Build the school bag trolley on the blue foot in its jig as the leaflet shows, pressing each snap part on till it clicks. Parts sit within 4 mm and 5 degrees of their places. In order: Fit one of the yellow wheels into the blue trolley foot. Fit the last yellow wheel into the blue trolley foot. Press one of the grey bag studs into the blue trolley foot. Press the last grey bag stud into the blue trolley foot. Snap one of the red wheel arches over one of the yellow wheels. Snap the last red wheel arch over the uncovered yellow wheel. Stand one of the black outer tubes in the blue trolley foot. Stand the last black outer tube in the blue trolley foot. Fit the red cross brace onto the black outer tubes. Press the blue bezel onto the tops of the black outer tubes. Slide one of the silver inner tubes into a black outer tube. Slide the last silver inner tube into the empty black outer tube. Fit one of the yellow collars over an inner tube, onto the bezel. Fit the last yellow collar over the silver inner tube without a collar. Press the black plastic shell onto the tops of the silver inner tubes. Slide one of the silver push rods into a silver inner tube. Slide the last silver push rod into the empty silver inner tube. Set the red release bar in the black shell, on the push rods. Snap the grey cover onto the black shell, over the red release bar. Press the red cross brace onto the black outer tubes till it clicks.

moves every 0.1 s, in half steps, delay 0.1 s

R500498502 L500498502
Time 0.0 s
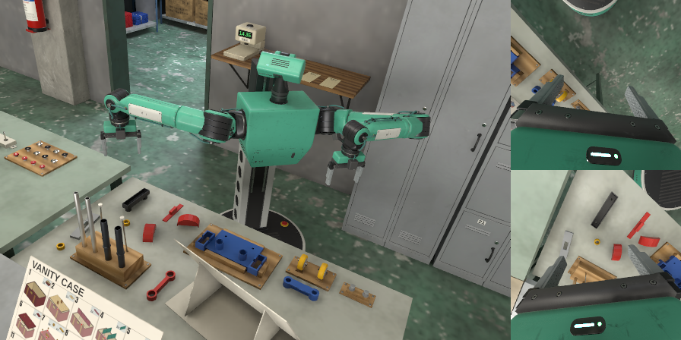C533 R394716584500600500596500527110e481662555 L603720571500600500596500528110e681677621

R500496502 L500496502
R500488502e504492499 L500488502e500492498
R500478502e504480499 L501478504e500480498
R501468504e504472497 L501468504e500470498
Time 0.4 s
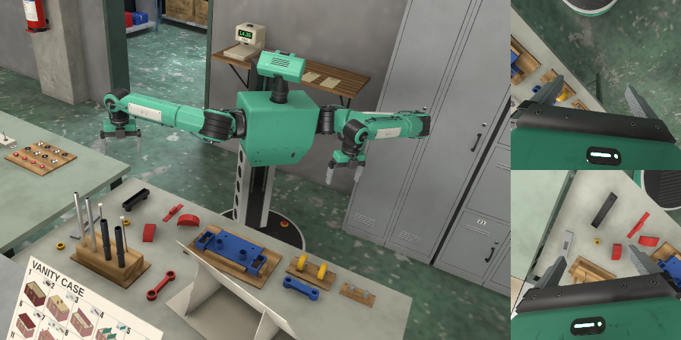C533 R394715584500600500596500527110e481661555 L603718571500600501596500528110e680676621

R501460504e504466497 L501462504e500464498
R500452502e504460499 L500454502e500460498
R500446502e504458501 L500446502e498458498
R502454502e504462499 L500452502e498460498
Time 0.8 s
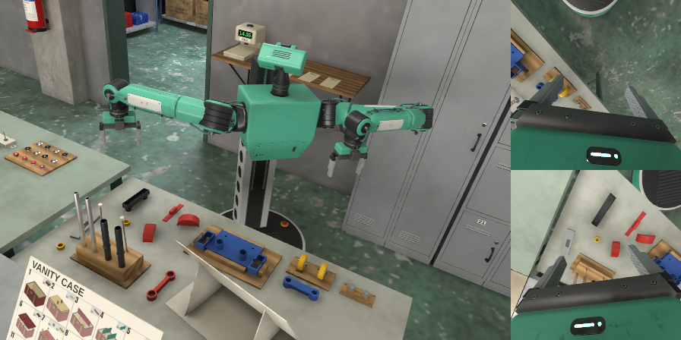C533 R394705584500600500596500527110e481653555 L603709571500600501596500528110e680668621

R502460502e504464497 L500462502e500462498
R500458502e502462498 L502460502e500460498
R500454502e502460500 L502454502e500460498
R501458504e504462499 L501458504e500462498
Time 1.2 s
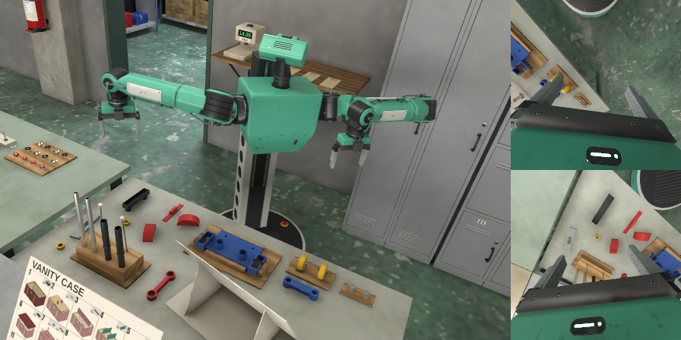C533 R394696584500600500596500527110e481644555 L603700571500600501596500528110e680658621

R501458504e504462499 L501458504e500462498
R500460502e504464497 L500460502e500462498
R502458502e504462497 L500458502e500460498
R502456502e504460499 L500456502e500458498
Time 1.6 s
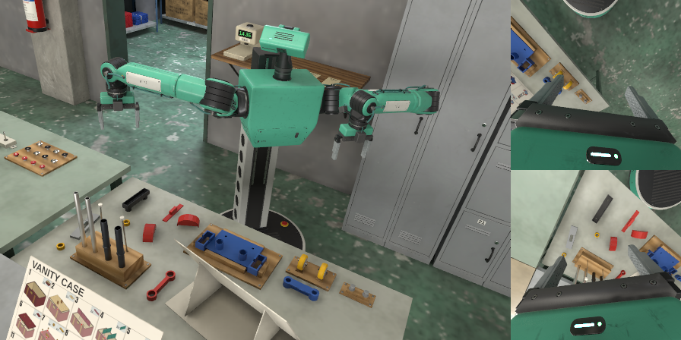C533 R394687584500600500596500527110e481635555 L603691571500600501596500528110e680650621

R501458504e504462499 L500458502e500462498
R501462504e502466498 L501464504e500466498
R500460502e504464497 L500462502e500464498
R500458502e504462497 L500460502e500462498
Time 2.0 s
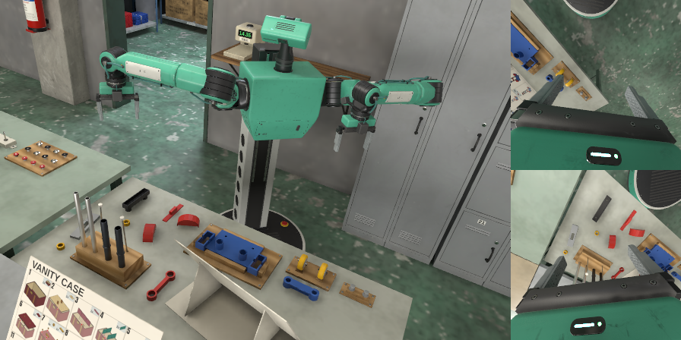C533 R394678584500600500596500527110e481626555 L603682571500600501596500528110e680641621

R501456504e504460499 L501456504e500460498
R501458504e504462497 L503458504e500460500
R501458504e504462497 L503458504e500460498
R502458502e504460497 L500456502e500460498
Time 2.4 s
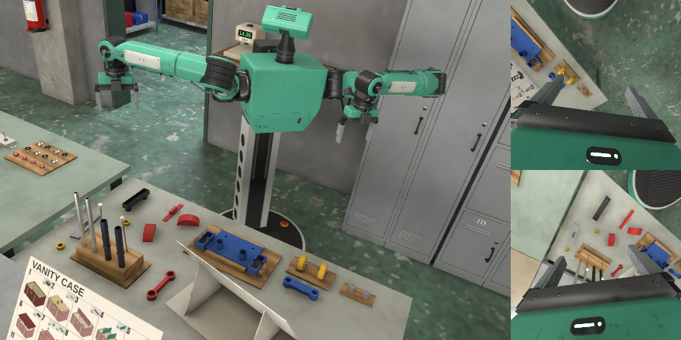C533 R394669584500600500596500527110e481617555 L603673571500600501596500528110e680632622

R502456502e504460499 L500456502e500460498
R500460502e504464497 L500460502e500462498
R500466502e502466498 L501468504e500464498
R501476504e502474498 L501478504e500474498
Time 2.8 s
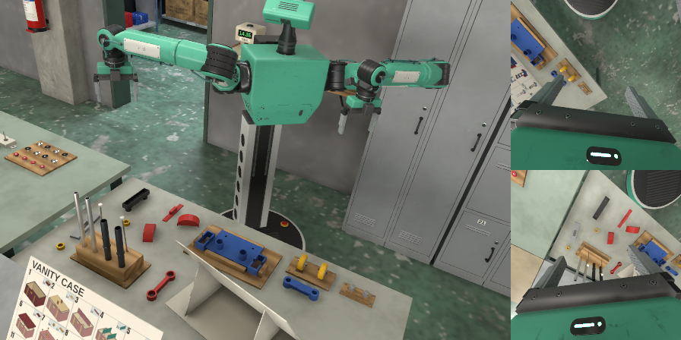C533 R394660584500600500596500527110e481608555 L603664571500600500596500528110e680622621

R501488504e504488497 L500488502e500488498
hold
R500496502
hold
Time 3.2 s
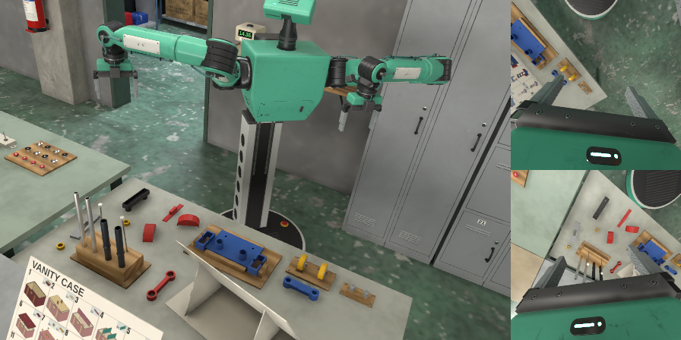C533 R394659584500600500596500527110e481604555 L603662571500600501596500528110e680618621

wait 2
R503494506
R506486515504502501500
R517470534512504500500 L503498504
R530452556520506499500e524498501
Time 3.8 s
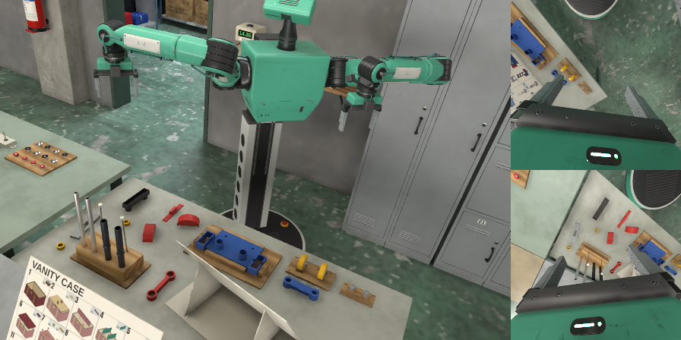C533 R394657586499600502596500527110e481604555 L603662571500600501596500528110e680618621

R545432577526510500500e535496501
R561416592531514502500e543498502
R577404604535518501500e549500503
R594398608538524499500e551500505
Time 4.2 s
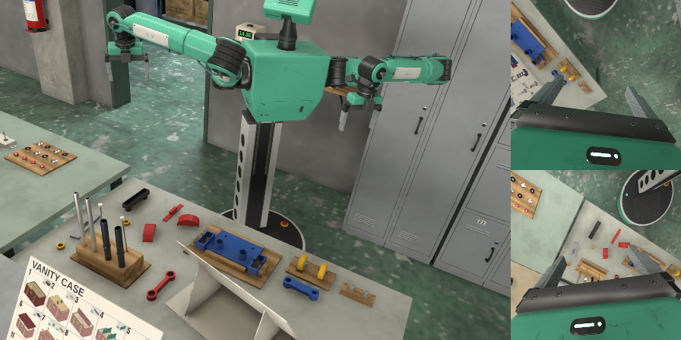C533 R403644601500598520598496519110e488603555 L603662571500600501596500528110e681618622

R610396606536528497500e553500505
R619400603534530495500e551502505
R622410592530530496500e549506505
R620422578525530494500e547506506
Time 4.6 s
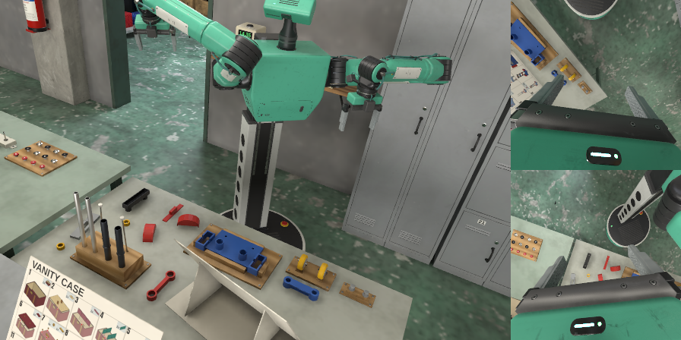C533 R426622623507590543600493498110e499601557 L603662571500600501596500528110e681618621

R608438564522526495500e541506506
R590454550515522494500e531506506
R565468535509518495500e520508501
R537482521506510497500e512508500
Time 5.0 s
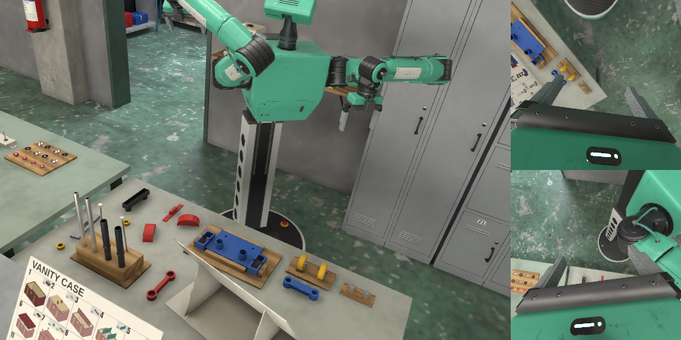C533 R450608637519582553597492478110e508601559 L604662571500600501596500528110e681618621

R514492510504504497500e508506499
R503498504
hold
hold
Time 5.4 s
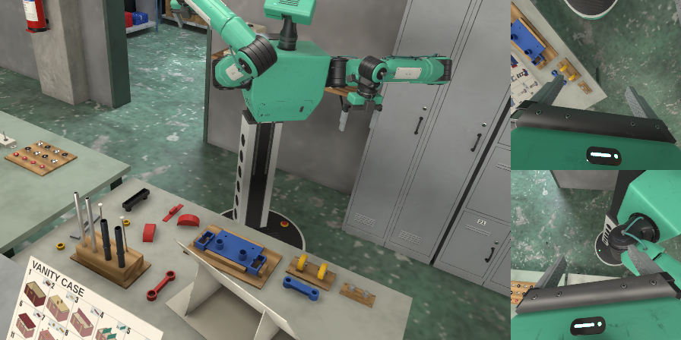C533 R455606639522581555596491473110e509601560 L603662571500600501596500528110e681618622

hold
hold
R499498504
R497498506
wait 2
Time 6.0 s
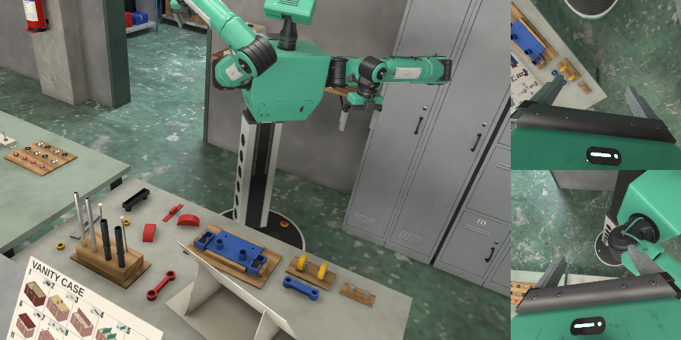C533 R455606639523581555596491473110e509601560 L603662571500600501596500528110e681618622

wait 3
R498498502
R497496505502500498500e491510491
R495496505e482514486
R492496503501500496500e480514487
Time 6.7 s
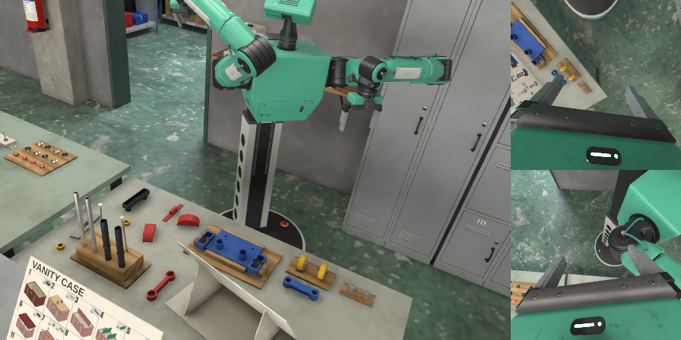C533 R455606640523580555596491473110e508601559 L604662571500600501596500528110e681618622

R493494505501498496500e476516485
R493492505503498495500e472520484
R491490505503498494500e465520483
R491490507505498493500e459524481
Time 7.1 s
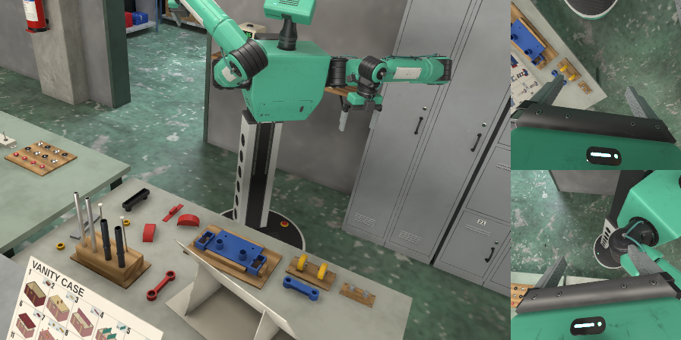C533 R454604640525578557596488474110e502604556 L603662571500600501596500528110e681618622

R489490508505498493500e455528480
R489488508505498491500e449530481
R489486508505498489500e445532481
R491484507507500489500e441534484
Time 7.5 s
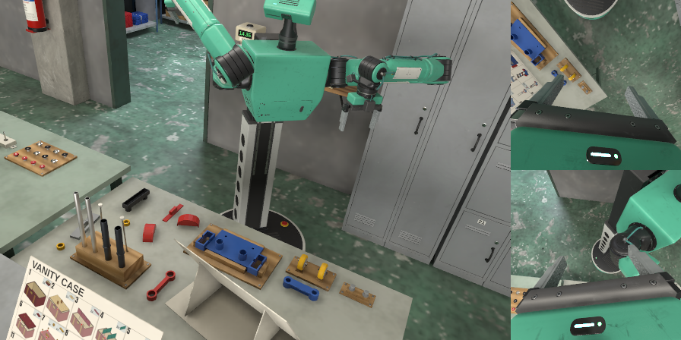C533 R452602641529575560595483475110e491609553 L603662571500600501596500528110e681618622

R491482507507500489500e437538484
R491482509507498489500e432540487
R491480509506500487500e426542490
R491478507506500485500e423544495
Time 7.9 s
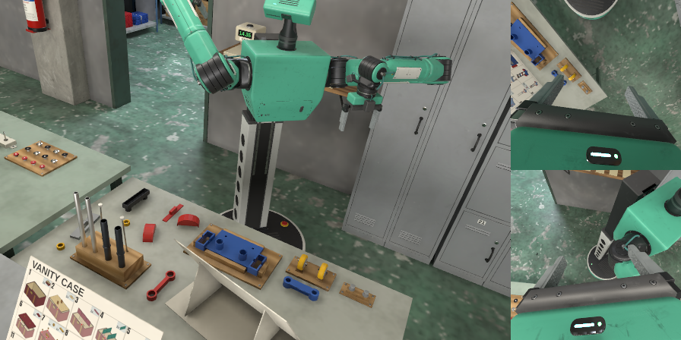C533 R450599642534569563594477475110e476616550 L603662571500600500596500528110e681618622

R491476507508500485500e419550499
R493474507508502485500e418548505
R497472506508502483500e415548512
R499470504508502483500e410550519
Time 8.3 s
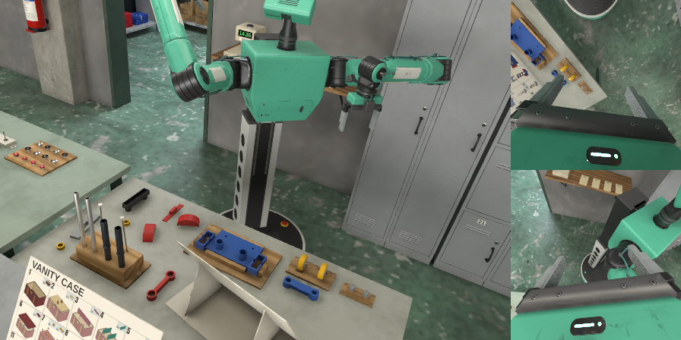C533 R448594643542561567591468473110e458624551 L603662571500600501596500528110e681619622

R498468502507504481500e409546527
R498468502505506481500e410546533
R502466500505506479500e409546541
R503464495505508479500e408546549
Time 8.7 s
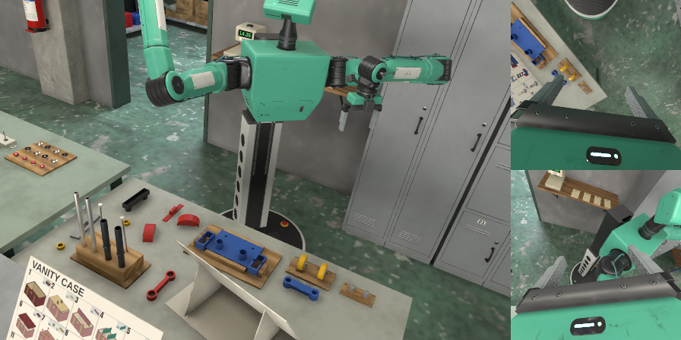C533 R447587643552551568585457469110e438634556 L603662571500600501596500528110e681618622

R503462494505510479500e411538557
R505462491503510477500e412538565
R507462489501512478500e417534570
R506464485501514478500e420526580
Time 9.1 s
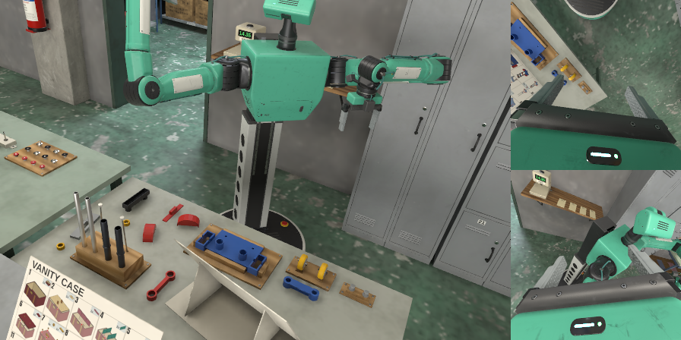C533 R447579640564539566574444462110e418642569 L603662571500600500596500528110e681618622

R507462481499516478500e423520587
R507464477499518478500e428518593
R508466473499520480500e435510598
R513470462500522484500e441504601
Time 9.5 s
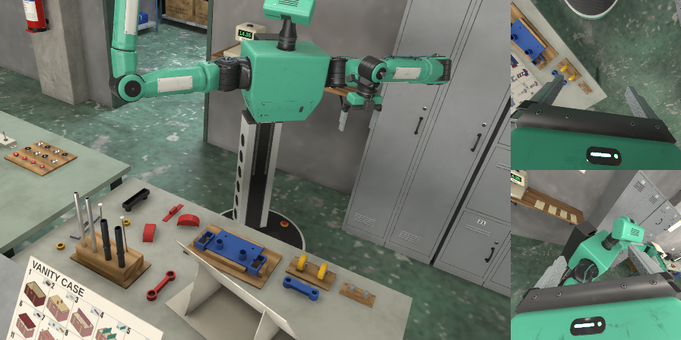C533 R448571635577528558559433455110e401647589 L603662571500600501596500528110e681619622

R519474447503524490500e450496606
R527486430510524499500e459488599
R533500421519522505500e471482581
R539512418524516511500e484478563
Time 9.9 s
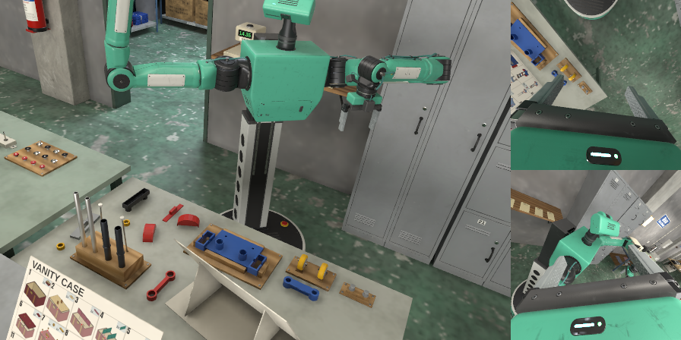C533 R451567623587520545545431444110e390646611 L603662571500600501596500528110e681619622

R541522420526512515500e490474548
R540530424527510517500e493472537
R537536428527510517500e498468527
R535538431527510517500e499464524
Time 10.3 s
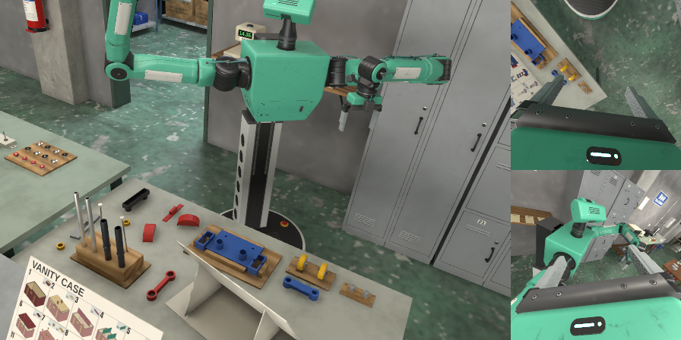C533 R460571604589520540545448427110e387640622 L603662571500600501596500528110e681619621

R535544435527508517500e501458524
R536548438525506517500e503458520
R532550443525506517500e507454509
R531554445525506519500e508454511
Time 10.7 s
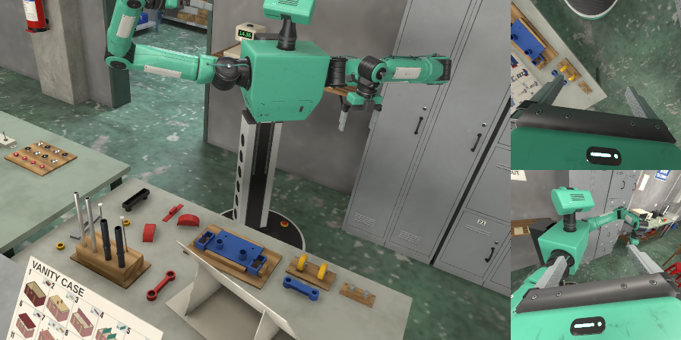C533 R467581589589523540546469416110e387632627 L603662571500600501596500528110e681619621

R529556449523506517500e511452505
R528556456523504517500e512454498
R525558460523504517500e515452494
R523558464520502515500e517454492
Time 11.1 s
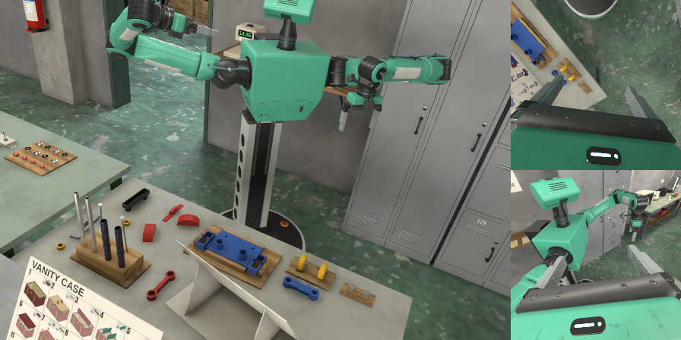C533 R473594577587527542545492411110e389622628 L603662571500600501596500528110e681618621

R522558469520502515500e518456487
R520558471520502515500e520458483
R519556475518502516500e520460481
R517554479518502514500e519464479
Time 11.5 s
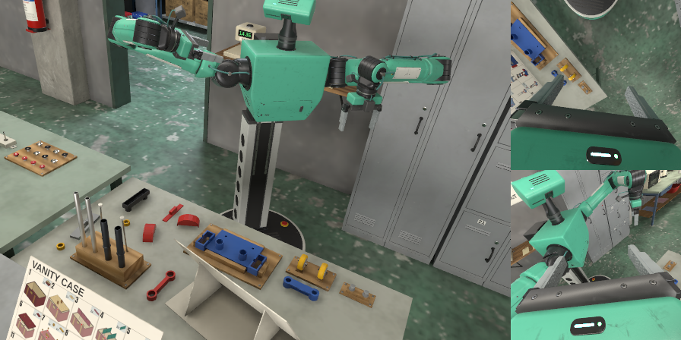C533 R477607569584530546544512411110e393613626 L603662571500600501596500528110e681619621

R516552484516500512500e521466479
R514550488516500512500e521470477
R513546490516500512500e521472475
R511544492514500510500e521474475
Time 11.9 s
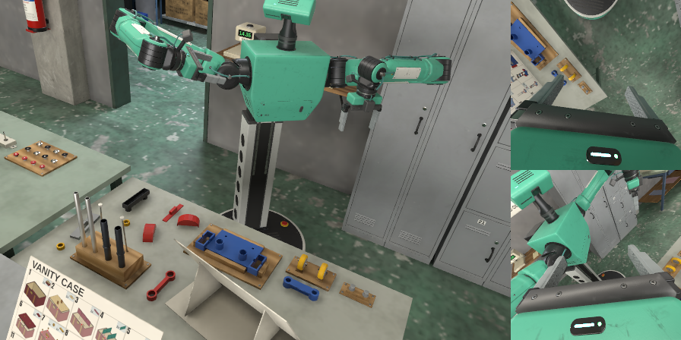C533 R480619564581531550542528414110e397606622 L603662571500600501596500528110e681619621

R511540494511500509500e519478477
R509536495511500509500e519482475
R508532497511498509500e517484475
R506530499509498507500e517486477
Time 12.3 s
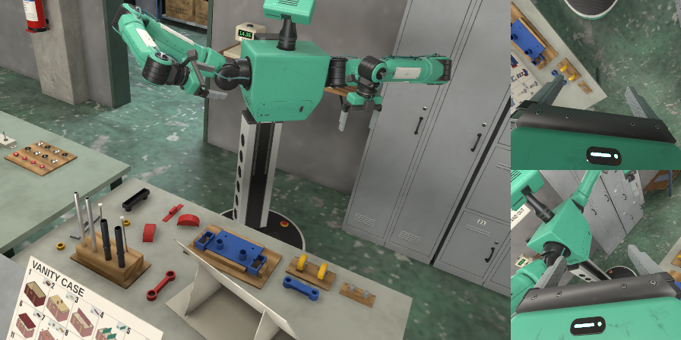C533 R482629562579531553540539417110e401601617 L603662571500600501596500528110e681618621

R506526501507500507500e516486482
R506520501507500505500e512490484
R504516501505500503500e510492484
R502512502505500503500
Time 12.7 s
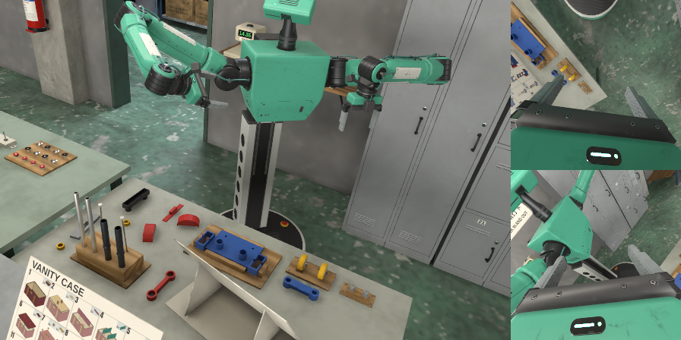C533 R483635561577531556539547421110e403599614 L603662571500600501596500528110e681618621

R503508504
R503504504
R503500504500500502500
hold
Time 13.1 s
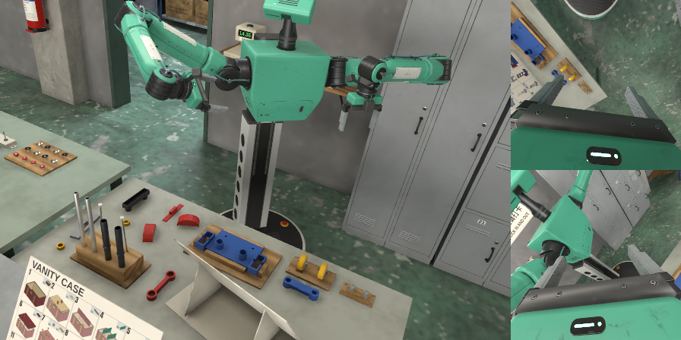C533 R484637561576531557539549422110e404598613 L603662571500600501596500528110e681618621

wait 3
R503498504
hold
R503496504
R503496504
hold
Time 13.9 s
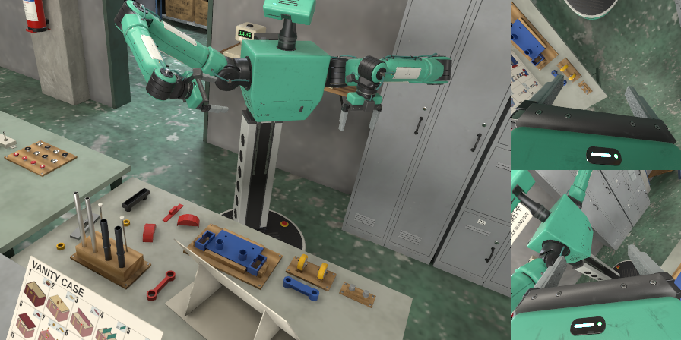C533 R484637561576531557538549422110e404598612 L603662571500600501596500528110e681618621

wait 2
R499500504
R493504505498500498500
R489506506496500499500
R485508506494502499500
